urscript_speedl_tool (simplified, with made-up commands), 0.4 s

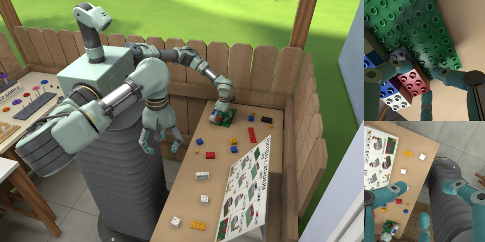R -84 533 537, 0 100 0, -89 -1 45, 60, tips 0 -38 146, 33 19 147, -33 19 146. L 193 983 1188, -5 100 2, 91 5 -40, 40, tips 0 20 144, 29 -12 146, -30 -12 146. Base. Camera 1014, -3 64 77, 100 5 0

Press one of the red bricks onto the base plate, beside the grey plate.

right: speedl(in_tool([0.000, 0.000, 0.000, 0.00, 0.00, 0.00]), a=5)
right: rq_move(147)
right: set_thumb([0.000, 0.000, 0.000])
right: set_index([0.000, 0.000, 0.000])
right: set_middle([0.000, 0.000, 0.000])
left: speedl(in_tool([0.003, -0.006, 0.001, 0.00, 0.00, 0.00]), a=5)
left: rq_move(210)
left: set_thumb([0.000, 0.000, 0.000])
left: set_index([0.000, 0.000, 0.000])
left: set_middle([0.000, 0.000, 0.000])
set_base([0.000, 0.000, 0.000])
